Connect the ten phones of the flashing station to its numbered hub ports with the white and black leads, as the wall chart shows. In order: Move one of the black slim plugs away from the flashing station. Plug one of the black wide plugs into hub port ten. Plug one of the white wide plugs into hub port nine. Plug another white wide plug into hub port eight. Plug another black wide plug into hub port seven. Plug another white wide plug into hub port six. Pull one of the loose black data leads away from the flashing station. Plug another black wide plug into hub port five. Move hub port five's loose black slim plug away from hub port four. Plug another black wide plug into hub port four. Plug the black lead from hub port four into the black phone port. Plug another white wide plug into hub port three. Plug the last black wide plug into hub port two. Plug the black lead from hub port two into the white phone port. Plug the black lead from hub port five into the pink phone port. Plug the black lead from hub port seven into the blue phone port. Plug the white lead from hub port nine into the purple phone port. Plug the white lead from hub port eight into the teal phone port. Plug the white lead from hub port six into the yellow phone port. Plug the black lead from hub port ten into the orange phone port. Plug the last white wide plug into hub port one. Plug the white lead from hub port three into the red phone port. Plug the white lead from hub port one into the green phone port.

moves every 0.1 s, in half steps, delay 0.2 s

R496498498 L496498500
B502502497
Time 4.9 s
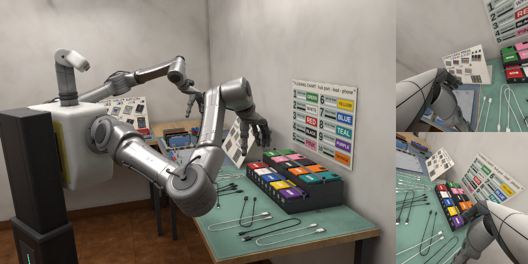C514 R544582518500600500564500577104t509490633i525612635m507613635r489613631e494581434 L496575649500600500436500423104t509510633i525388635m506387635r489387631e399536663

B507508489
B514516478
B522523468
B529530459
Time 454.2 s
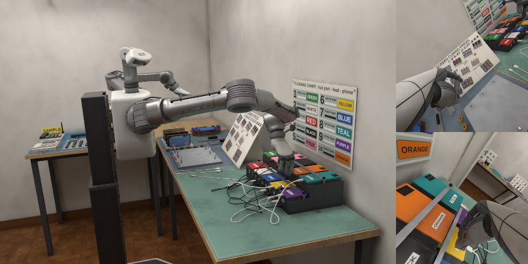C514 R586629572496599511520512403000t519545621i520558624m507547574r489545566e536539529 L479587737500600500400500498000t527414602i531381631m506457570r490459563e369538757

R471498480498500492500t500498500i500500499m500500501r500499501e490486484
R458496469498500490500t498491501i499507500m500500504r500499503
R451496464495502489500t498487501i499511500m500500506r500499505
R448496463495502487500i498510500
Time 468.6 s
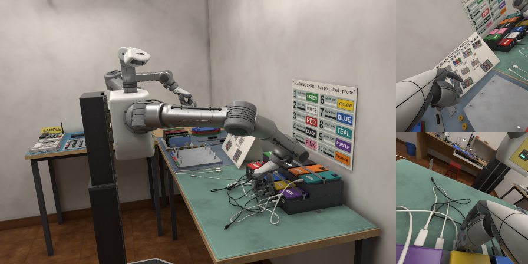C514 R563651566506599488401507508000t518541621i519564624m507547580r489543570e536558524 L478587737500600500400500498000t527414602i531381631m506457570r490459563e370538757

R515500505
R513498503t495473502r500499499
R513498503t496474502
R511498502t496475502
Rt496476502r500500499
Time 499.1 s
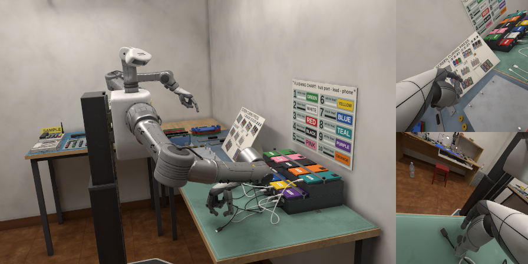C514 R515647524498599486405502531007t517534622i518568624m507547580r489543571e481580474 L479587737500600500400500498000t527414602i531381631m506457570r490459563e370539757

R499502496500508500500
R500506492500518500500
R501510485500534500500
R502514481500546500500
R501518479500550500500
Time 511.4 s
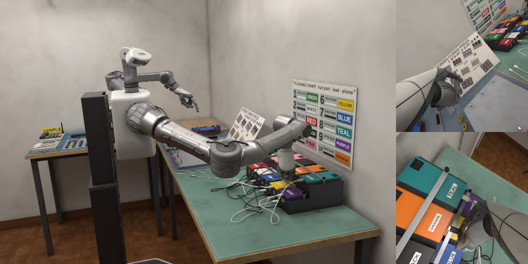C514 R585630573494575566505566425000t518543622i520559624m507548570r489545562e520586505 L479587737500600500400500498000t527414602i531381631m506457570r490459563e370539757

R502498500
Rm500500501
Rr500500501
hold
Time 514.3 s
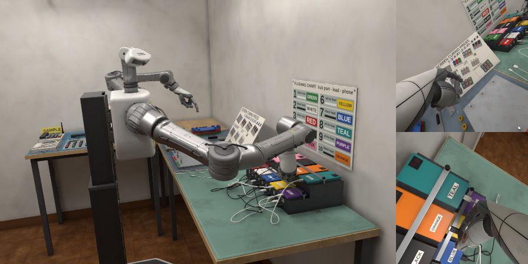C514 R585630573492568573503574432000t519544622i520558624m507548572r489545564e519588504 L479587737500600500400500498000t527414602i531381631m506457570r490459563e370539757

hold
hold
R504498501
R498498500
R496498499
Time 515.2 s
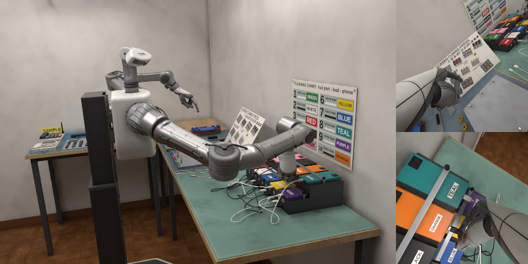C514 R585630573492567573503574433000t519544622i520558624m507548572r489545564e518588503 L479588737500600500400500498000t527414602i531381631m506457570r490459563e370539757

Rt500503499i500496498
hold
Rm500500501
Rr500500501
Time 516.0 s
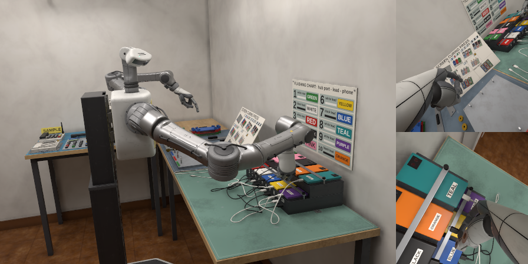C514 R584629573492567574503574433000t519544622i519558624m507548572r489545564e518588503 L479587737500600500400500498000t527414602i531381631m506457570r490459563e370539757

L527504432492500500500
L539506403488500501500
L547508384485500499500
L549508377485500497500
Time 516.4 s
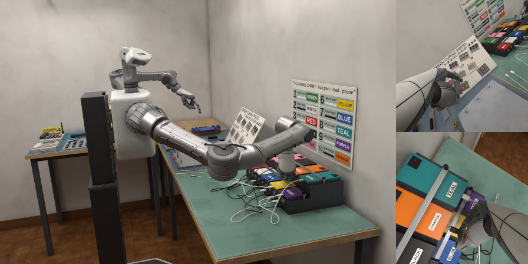C514 R584629573492567573503574433000t519544622i519558624m507548572r489545564e518588503 L483588726500600495400500498000t527414602i531381631m506457570r490459563e376536760

L549508375483500498500
L548508374484500500500
L550510373484500500500e678458497
L550510373483500498500e679458476
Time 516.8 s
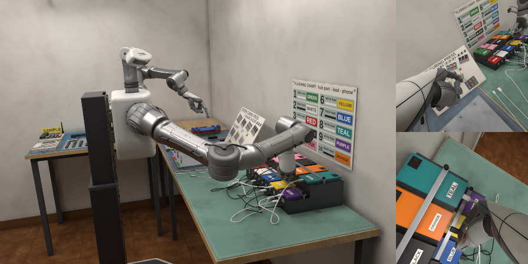C514 R584629573492567573503574433000t519544622i519558624m507548572r489545564e518588503 L495590700500599484400500498000t527414602i531381631m506457570r490459563e403528767

L550508373483500498500e677466458
L550508373483500498500e672478445
L551510377483500498500e663492433
L554512382485500497500e649506426
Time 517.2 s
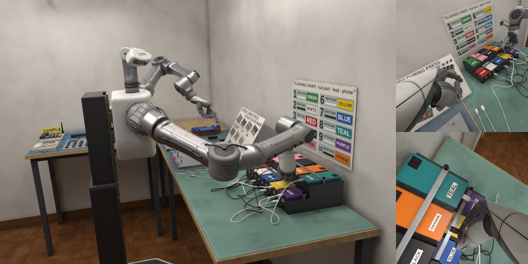C514 R584629573492567573503574433000t519544622i519558624m507548572r489545564e518588503 L506593672499596473400499498000t527414602i531381631m506457570r490459563e441520763

L559516392485500497500e631520426
L565520400485500497500e611530431
L568524414485500497500e592538437
L571528426487498497500
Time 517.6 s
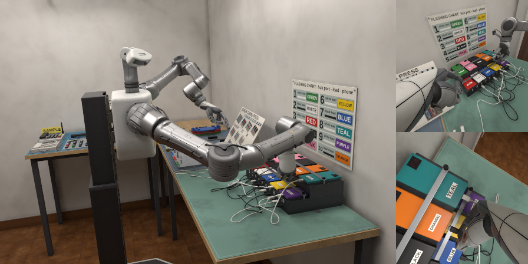C514 R584629572492567574503574433000t519544622i519558624m507548572r489545564e518588503 L519596646499593462400499499000t527414602i531381631m506457570r490459563e474520747

L571530436489498496500
L573532442489500496500
L575532445489500496500
L575530445489498498500
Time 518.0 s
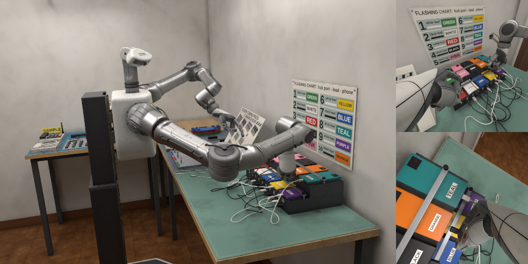C514 R584629572492567574503574433000t519544622i519558624m507548572r489545564e518588503 L534603629500589455400499499000t527414602i531381631m506457570r490459563e492528734

L573530446489498498500e543546449
L573530446489498496500e541546445
L574532448489498496500
L571530450491498496500
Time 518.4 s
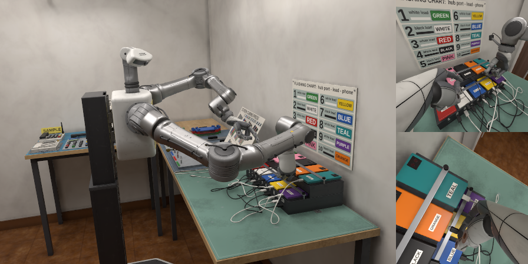C514 R584629572492567574503574433000t519544622i519558624m507548572r489545564e517588503 L549609618499586449400499499000t527414602i531381631m506457570r490459563e502538723

L555524462493498497500
L538514477495498497500
L519506492
hold
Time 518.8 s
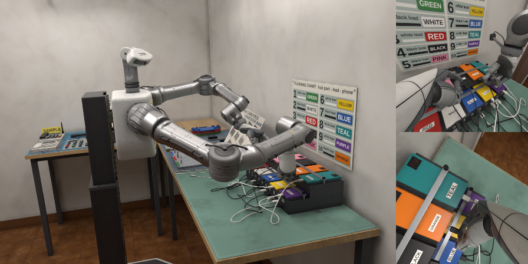C514 R585630572492567574503574433000t519544622i519558624m507548572r489545564e517588503 L564616605500582443400499499000t527414602i531381631m506457570r490459563e509547712

hold
hold
hold
R498496500507500503500
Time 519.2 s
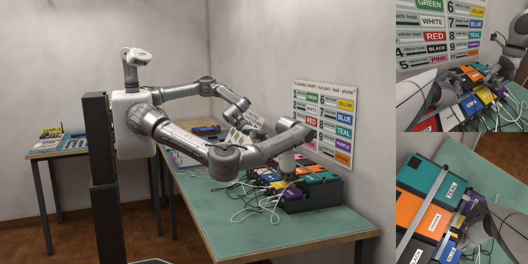C514 R584629573492567574503574433000t519544622i519558624m507548572r489545564e517588503 L565616605501582442400500498000t527414602i531381631m506457570r490459563e510549711

R498494499513500503500 L499498502
hold
R498496500
hold
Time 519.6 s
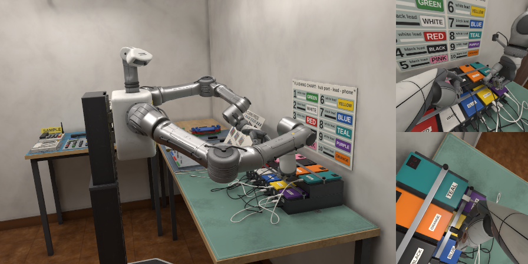C514 R584629572491563577502578437000t519544622i519558624m507548572r489545564e517589502 L566616605501582442400500498000t527414602i531381631m506457570r490459563e510549711

L497498503498500500500
hold
hold
hold
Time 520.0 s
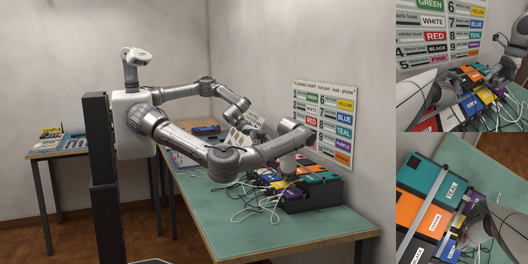C514 R585629572491563577502578437000t519544622i519558624m507548572r489545564e517589502 L566616605501581442400500498000t527414602i531381631m506457570r490459563e510549711

hold
R497496503
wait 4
R498498500
R500498502
R502498501
R502498501
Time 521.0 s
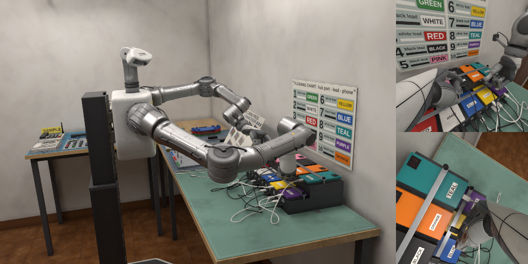C514 R585629572491563577502578437000t519544622i519558624m507548572r489545564e517589502 L566616605501581442400500498000t527414602i531381631m506457570r490459563e510549711

R503496503
R503496503 L498498500
R505498503t500505498i501495498m500500499r500500499
Rm500500498r500500498
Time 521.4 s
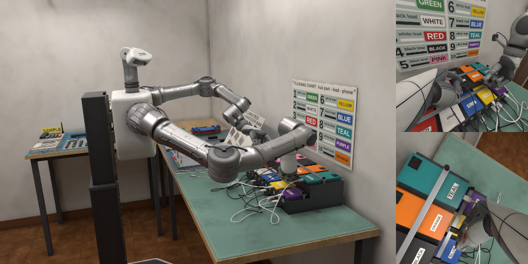C514 R585629573491563577502578437000t519544622i519558624m507548572r489545564e517589503 L566616605501581442400500498000t527414602i531381631m506457570r490459563e510549711

Rt500506497i501494497m500501497r500501497
Rt500507497i501493496
Rt501508497i502492496m500501498r500501498
Rt501508497
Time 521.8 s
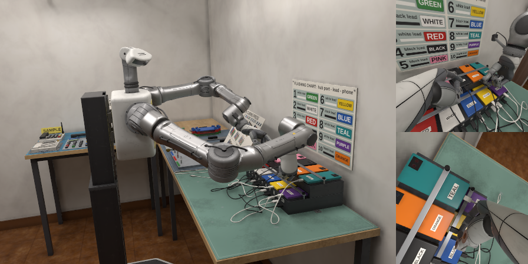C514 R585628573491563577502578437000t518544622i519558624m507548571r489545563e518589503 L566616605501581442400500498000t527414602i531381631m506457570r490459563e510549711

Rt501508497
Rt501508497i501492496
hold
hold
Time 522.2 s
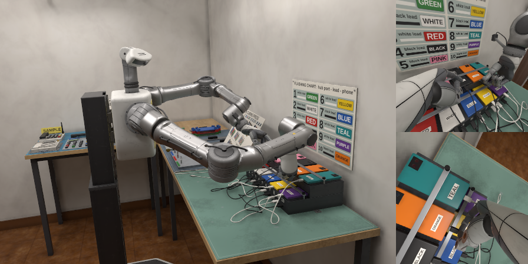C514 R585629573491563577502578437000t519544622i520558624m507549568r489547560e518589503 L566616605501581442400500498000t527414602i531381631m506457570r490459563e510549711

R505498503
R509498504
R512498505
R514498505
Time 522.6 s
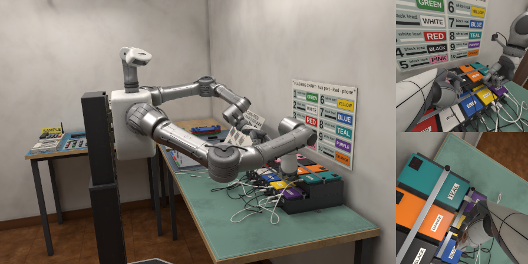C514 R586629573491563577502578437000t519544622i520558624m507549568r489547560e518589503 L566616605501581442400500498000t527414602i531381631m506457570r490459563e510549711

R516500507
R518500506
R518500506
hold
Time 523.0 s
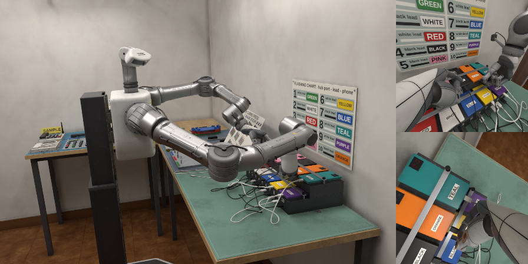C514 R586628573491563577502578437000t519544622i520558624m507549568r489547560e518589504 L565616604501581442400500498000t527414602i531381631m506457570r490459563e510549711

R514500505
R507500504
R505500503
R502498501
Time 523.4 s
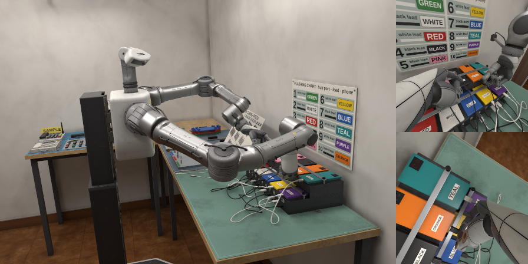C514 R586628573491563577502578437000t518544622i520558624m507549568r489547560e518589504 L565616604501581442400500498000t527414602i531381631m506457570r490459563e510549711

hold
R503498503
hold
hold
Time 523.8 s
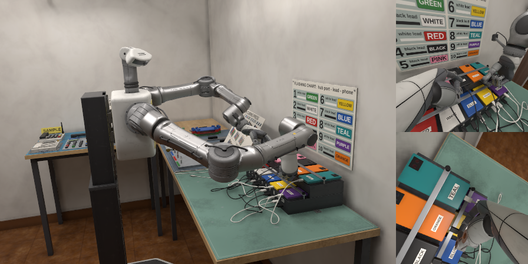C514 R586629573491563577502578437000t518544622i520558624m507549568r489547560e518589503 L566616605501581442400500498000t527414602i531381631m506457570r490459563e510549711

R505498503502500500500
R507500504504500501500
R509502504506500501500
R513502503506500501500
R515502505
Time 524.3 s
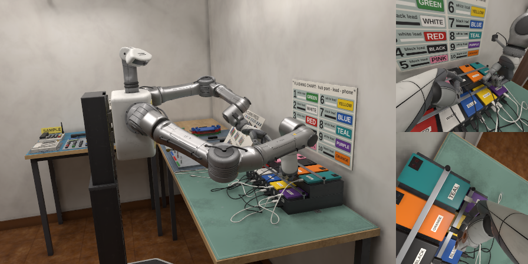C514 R586629573491562578502579438000t518544623i520558624m507549568r489547560e518589503 L566616605501581442400500498000t527414602i531381631m506457570r490459563e510549711

R515502505502502500500
R512502505
R511500504
R511498504
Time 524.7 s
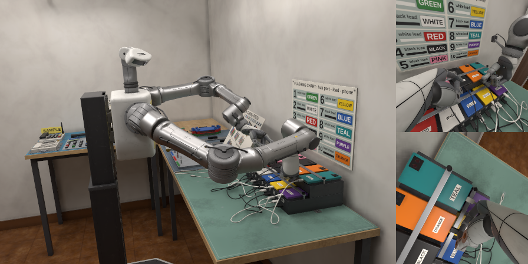C514 R587629573490559580501581441000t518544622i520558624m507549568r489547560e518590504 L566616605501581442400500498000t527414602i531381631m506457570r490459563e510549711

hold
R509498504
R509496504
R505496503498500499500
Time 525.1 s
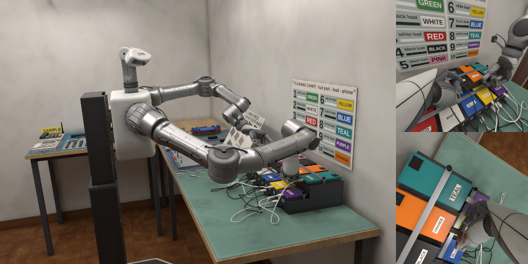C514 R587629573490559580501581441000t518544623i520558624m507549568r489547560e518590504 L565616605501581442400500498000t527414602i531381631m506457570r490459563e510549711

R500496502
R497496503
R494496501
R494496501
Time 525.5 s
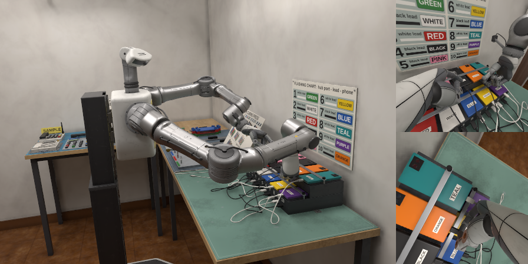C514 R587629573490560580501580440000t518544623i520558624m507549568r489547560e518590504 L566616605501581442400500498000t527414602i531381631m506457570r490459563e510549711

Rt501507497i501493496
Rt500505498i500495497
Ri500496498m500499501r500499501
Ri501495497m500499502r500499502
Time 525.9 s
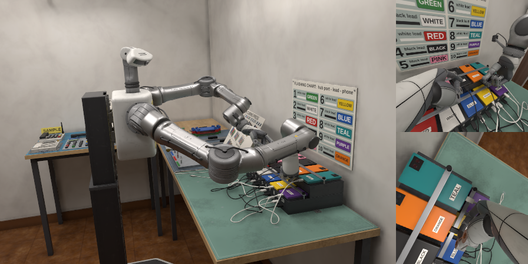C514 R587629573491560580501580440000t519544622i520558624m507549568r489547560e517590503 L566616605501581442400500498000t527414602i531381631m506457570r490459563e510549711

Rt500506498i501494497m500500501r500500501
L495498503
Rt500502498i501497498m500500502r500499502 L484492512502500500500
Rt499496499i500504499m499499506r500499505 L469484524504500499500
Rt499491500i499508500m499499509r500500507 L444472542506500501500
Rt498491500i498509500m499500505r500499506 L422462560510500500500
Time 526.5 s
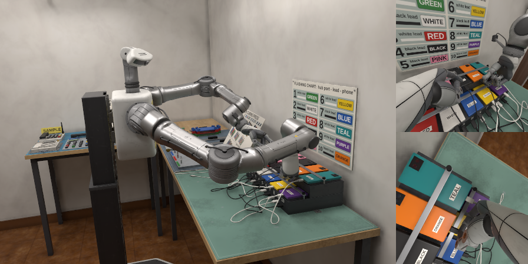C514 R587629573491560580501580440000t519544622i519558624m507548570r489546562e517590503 L565616606501582442400500498000t527414602i531381631m506457570r490459563e509548712

R498492499m500501504r500499505 L408454573513502501500
R498484492m500500502r500498503 L401450579513502501500e447432564
R500470482m500500502 L400450581513500501500
R497454472 L400450581515500503500
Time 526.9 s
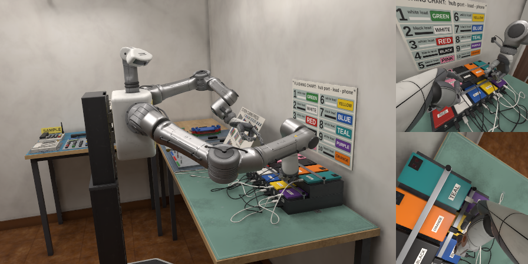C514 R586629572491560580501580440006t517535622i518567623m507548577r489544570e517589503 L550608618502585448400501498000t527414602i531381631m506457570r490459563e502539724

R478436476m500500501 L400454583515502503500
R459426485 L404456588515502503500
R453444491e484482477 L410464599515502503500e395452570
R457468494e483494481 L419470608517502504500
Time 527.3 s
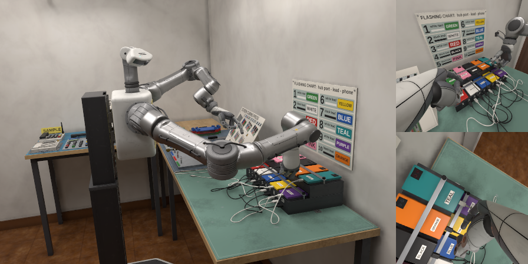C514 R586621568491560580501580440007t517534622i518568623m507547579r489543572e516584499 L532599633502589455400501497000t527414602i531381631m506457570r490459563e487526738

R474488496e492500492 L430478613517502504500
Ri500499500 L440486619517500502500
L445492624515500503500
R497498503 L445492626515500503500
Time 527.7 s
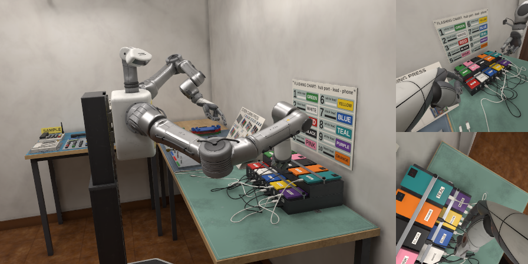C514 R577611565491560580502580440007t517534622i518568623m507547580r489543572e512581494 L512592658502594466400501498000t527414602i531381631m506457570r490459563e461518754

L445492624517500502500
L445492624517502502500
L447490623517502502500
L447492625517500502500
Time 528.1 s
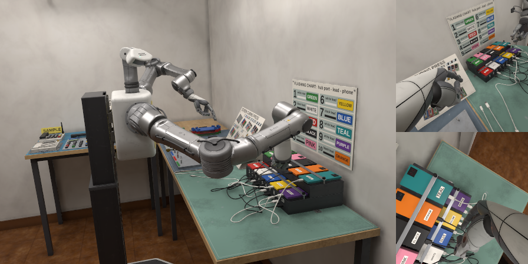C514 R577612566491560580501580440007t517534622i518567624m507547580r489543572e512582494 L502591682502597476400501498000t527414602i531381631m506457570r490459563e426523767

L447492625517500502500
L447492625517500502500e374540470
L449492617515500503500
L455494605513500501500
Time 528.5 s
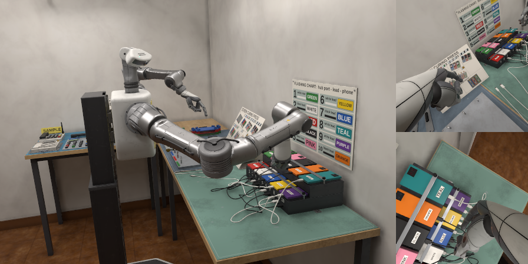C514 R577612566491560580501580440007t517534622i518567624m507547580r489543572e512582494 L489589712501599489400501499000t527414602i531381631m506457570r490459563e390531765

L465496578511500502500
L478496546e475522489
L491498523504500501500
hold
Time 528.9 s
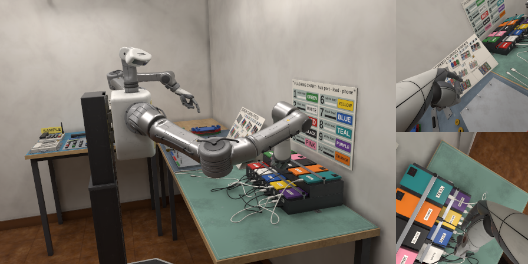C514 R577611566491560580501580440007t517534622i518567624m507547580r489543572e512582494 L481588733500600497400500499000t527414602i531381631m506457570r490459563e371538758

hold
hold
hold
hold
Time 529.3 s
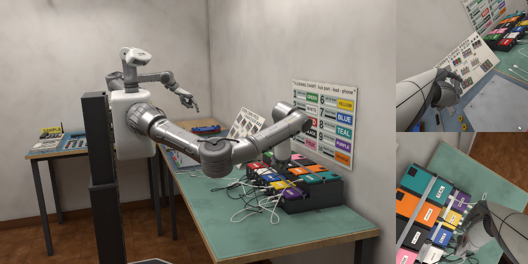C514 R577612566491560580501580440007t517534622i518567624m507547580r489543572e512582495 L479588738500600500400500499000t527414602i531381631m506457570r490459563e370540757

hold
R500498498
hold
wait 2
B497503499
